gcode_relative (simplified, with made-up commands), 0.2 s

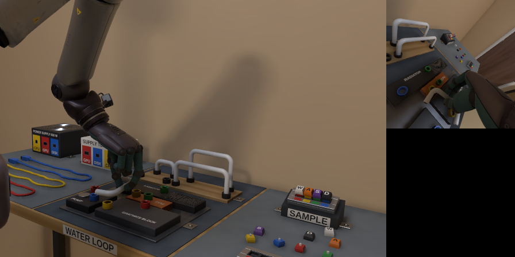R 427 115 67, 2 -3 -100, 53 -85 4, 7, tips 15 33 125, 24 56 125, 6 55 126, -10 41 58, -22 41 53. Camera 20 -558 328, 65 74 -17, 75 -66 4

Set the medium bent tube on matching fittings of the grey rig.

G91 G1 X-0.5 Y1.0 Z-1.0 A-0.3 B-0.1 C-7.2 S0.0
